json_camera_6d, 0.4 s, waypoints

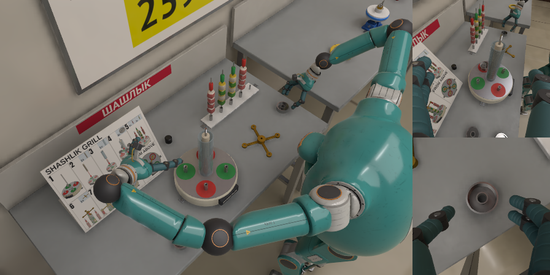R 386 -177 1718, -48 63 61, -27 -77 58, 73, tips 0 -45 145, 12 45 147, -12 45 147. L -149 45 1123, 40 -35 85, 89 37 -27, 126, tips 0 75 145, 12 -74 147, -12 -74 147. Base. Camera 1334, 0 -60 -80
{"right": {"position": [0.386, -0.177, 1.718], "rotation": [-0.834, -0.112, -0.540, -0.270, -0.771, 0.577], "gripper": 0.073, "thumb": [0.000, -0.045, 0.145], "index": [0.012, 0.045, 0.147], "middle": [-0.012, 0.045, 0.147]}, "left": {"position": [-0.149, 0.045, 1.123], "rotation": [0.214, -0.863, -0.458, 0.891, 0.365, -0.271], "gripper": 0.126, "thumb": [0.000, 0.075, 0.145], "index": [0.012, -0.074, 0.147], "middle": [-0.012, -0.074, 0.147]}, "base": [0.000, 0.000, 0.000]}

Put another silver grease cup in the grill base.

{"right": {"position": [0.363, -0.149, 1.747], "rotation": [-0.836, -0.117, -0.536, -0.261, -0.773, 0.578], "gripper": 0.070, "thumb": [0.000, -0.045, 0.145], "index": [0.012, 0.043, 0.147], "middle": [-0.012, 0.043, 0.147]}, "left": {"position": [-0.149, 0.045, 1.124], "rotation": [0.214, -0.863, -0.458, 0.891, 0.365, -0.272], "gripper": 0.126, "thumb": [0.000, 0.075, 0.145], "index": [0.012, -0.074, 0.147], "middle": [-0.012, -0.074, 0.147]}, "base": [0.000, 0.000, 0.000]}
